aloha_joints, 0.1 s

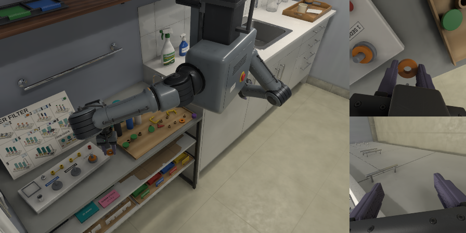R joints -56 -3 30 120 34 -49 -47, 19 -593 66, -4 -71 -70, -2 70 -71, 94. L joints 77 57 -109 105 -62 -14 84, 404 320 81, 0 0 -100, -78 -62 0, 36. Torso joints 497. Base. Camera -387 925 1118, 41 -64 -65, -84 -54 0
[1.340, 0.994, -1.905, 1.824, -1.078, -0.248, 1.461, 0.39, -0.979, -0.060, 0.518, 2.095, 0.591, -0.856, -0.819, 1.00, 0.497, 0.000, 0.000, 0.000]

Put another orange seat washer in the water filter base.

[1.351, 1.039, -1.877, 1.714, -1.096, -0.181, 1.445, 0.34, -0.979, -0.060, 0.517, 2.095, 0.592, -0.855, -0.820, 1.00, 0.497, 0.000, 0.000, 0.000]
